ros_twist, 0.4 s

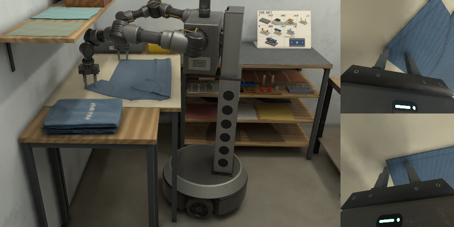R 652 -341 21, 0 0 -100, -98 -18 0, 45. L 678 168 21, 0 0 -100, -98 -18 0, 45. Base. Camera -173 1948 803, 18 -87 -45, -98 -21 0

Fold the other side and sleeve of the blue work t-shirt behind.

right_twist: {linear: {x: -0.004, y: -0.002, z: -0.011}, angular: {x: 0.00, y: 0.00, z: 0.00}}
right_gripper: {position: 0.045}
left_twist: {linear: {x: 0.000, y: 0.000, z: -0.011}, angular: {x: 0.00, y: 0.00, z: 0.00}}
left_gripper: {position: 0.045}
cmd_vel: {linear: {x: 0.000, y: 0.000}, angular: {z: 0.000}}
